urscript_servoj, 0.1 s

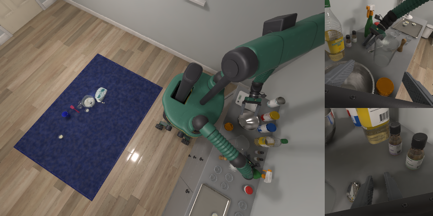R joints 20 82 15 59 48 51 53, 648 -125 817, 23 73 -65, 96 -29 1, 26. L joints 39 30 14 134 74 54 21, 429 134 1020, 35 -77 -53, -91 -41 -1, 110. Torso joints 691. Base. Camera -120 -474 2012, -11 28 -95, 87 49 4
servoj([0.3554, 1.4361, 0.2597, 1.0270, 0.8324, 0.8897, 0.9334]) # right
rq_move(194) # right
servoj([0.6863, 0.5187, 0.2419, 2.3318, 1.2855, 0.9430, 0.3702]) # left
rq_move(0) # left
set_torso([0.691])
set_base([0.000, 0.000, 0.0000])

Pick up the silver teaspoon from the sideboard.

servoj([0.3728, 1.4209, 0.2551, 1.0393, 0.8269, 0.9051, 0.9309]) # right
rq_move(208) # right
servoj([0.6867, 0.5180, 0.2422, 2.3335, 1.2867, 0.9426, 0.3687]) # left
set_base([0.000, 0.000, -0.0001])
